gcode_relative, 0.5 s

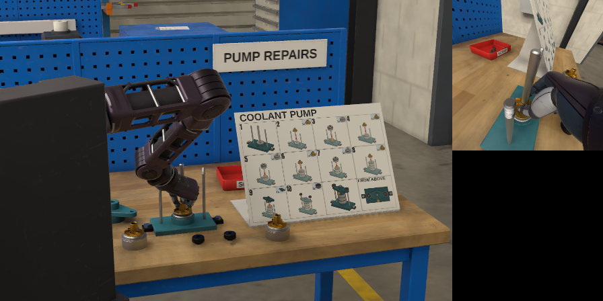R 218 -592 65, 44 -25 -86, -50 -87 -1, 5, tips 13 27 105, 13 53 105, 6 38 53, -9 36 47, -18 35 43. Base. Camera -1019 492 712, 67 -68 -30, -71 -71 0

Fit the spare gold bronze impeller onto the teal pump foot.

G91 G1 X0.4 Y0.4 Z-4.0 A0.0 B0.0 C0.0 S0.0
M100 (thumb) -0.3 -10.4 2.8
M100 (index) -1.4 9.1 2.5
